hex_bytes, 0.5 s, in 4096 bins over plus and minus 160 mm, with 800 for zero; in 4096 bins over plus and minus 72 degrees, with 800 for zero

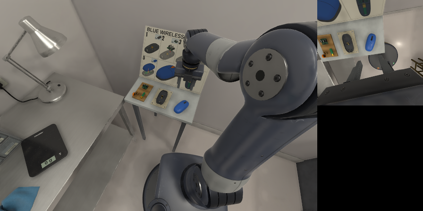R 126 473 414, 1 100 0, 97 -1 -24, 50. Base. Camera 1533, 0 84 54, 100 0 0

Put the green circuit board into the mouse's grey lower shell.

A1234EA9F8007F986E8E8800800800
